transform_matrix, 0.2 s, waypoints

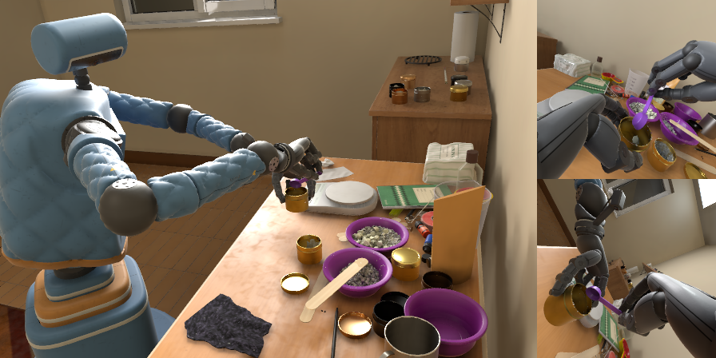R 605 -388 186, 64 -1 -77, 51 75 42, 0, tips 17 40 123, 24 53 124, 6 53 124, -14 42 56. L 580 -332 105, -19 -81 -55, -97 23 0, 53, tips 17 -10 124, 27 -80 125, 6 -78 124, -14 -43 57. Camera 118 -1286 667, 34 84 -43, 91 -41 -9
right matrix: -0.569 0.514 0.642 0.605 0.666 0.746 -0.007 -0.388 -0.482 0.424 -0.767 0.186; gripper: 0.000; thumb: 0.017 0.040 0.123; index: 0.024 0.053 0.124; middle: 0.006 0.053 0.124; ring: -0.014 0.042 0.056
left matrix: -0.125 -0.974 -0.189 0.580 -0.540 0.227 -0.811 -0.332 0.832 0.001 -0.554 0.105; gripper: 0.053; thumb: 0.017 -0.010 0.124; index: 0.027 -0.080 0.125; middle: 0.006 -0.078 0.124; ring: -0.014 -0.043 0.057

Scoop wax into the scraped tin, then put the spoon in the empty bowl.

right matrix: -0.551 0.493 0.673 0.603 0.686 0.727 0.030 -0.391 -0.475 0.478 -0.739 0.183; thumb: 0.020 0.057 0.116; index: 0.023 0.043 0.120; middle: 0.006 0.046 0.120; ring: -0.013 0.042 0.056
left gripper: 0.038; thumb: 0.018 -0.024 0.123; index: 0.027 -0.072 0.124; middle: 0.005 -0.073 0.123; ring: -0.013 -0.043 0.057
